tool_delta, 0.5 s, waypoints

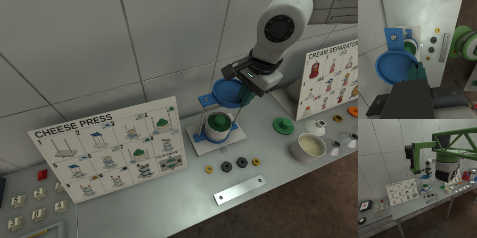R 186 378 318, -1 100 1, 53 1 -85, 6. Base. Camera 668, 0 83 56, 100 0 0

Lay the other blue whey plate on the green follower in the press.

R500500510500500500495 B500499500
